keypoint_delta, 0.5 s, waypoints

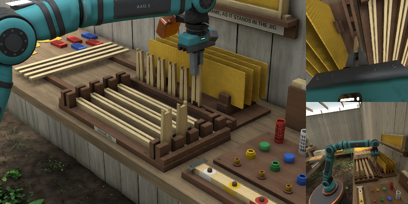R 119 578 1434, 0 100 0, -76 0 -64, 9. Base. Camera 1550, -1 43 90, 100 2 0

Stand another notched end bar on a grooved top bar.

R497436450497500487502500515
